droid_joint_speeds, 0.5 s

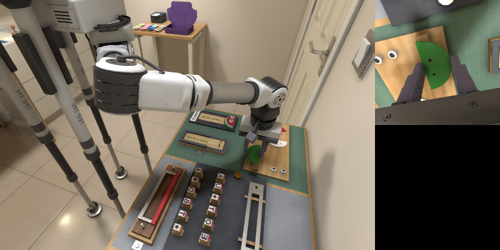R joints 56 103 -103 105 -80 74 -44, 733 -46 54, 0 0 -100, -100 0 0, 40. Torso joints 596. Base. Camera 699 -534 563, -28 70 -66, 93 35 -3

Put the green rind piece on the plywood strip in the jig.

[0.15, 0.06, 0.03, 0.39, -0.02, -0.06, 0.28, 0.69, 0.000, 0.000, 0.000, 0.000]
